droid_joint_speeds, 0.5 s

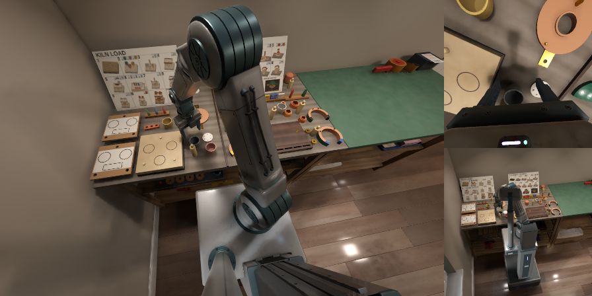R joints -26 27 2 114 -1 40 -2, 463 213 900, 0 0 -100, 50 -87 0, 76. Torso joints 497. Base. Camera -10 139 1493, 51 -9 -86, -17 -99 0

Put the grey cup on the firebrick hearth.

[-0.02, -0.13, 0.01, 0.10, 0.00, 0.02, 0.02, 0.31, 0.000, 0.000, 0.000, 0.000]
